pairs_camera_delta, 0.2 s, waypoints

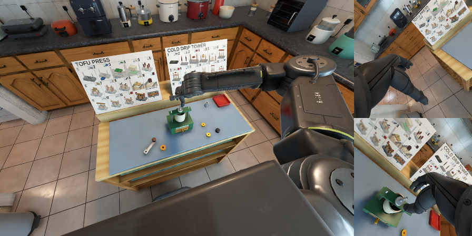R 17 -81 603, 0 58 81, -30 -77 56, 40, tips 13 13 104, 20 65 105, 5 65 105, -9 33 56, -18 33 50. L -547 125 252, 0 58 81, 29 78 -56, 81, tips 13 10 103, 18 -89 104, 3 -89 105, -11 -90 102, -24 -88 86. Base. Head -17 54. Camera 1464, 0 -58 -81

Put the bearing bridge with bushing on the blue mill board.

R: position x=+0 y=+36 z=+50 grip=-1 thumb thumb_x=+0 thumb_y=+0 thumb_z=+0 middle middle_x=+0 middle_y=-1 middle_z=+0 ring ring_x=+0 ring_y=+0 ring_z=+0 little little_x=+0 little_y=+0 little_z=+0 | L: position x=+1 y=-1 z=+0 rotation rx=+0.0 ry=-0.1 rz=+0.1 | base forward=+0 left=+0 turn_left=+0.0 | head pan=+0.2 tilt=-0.1
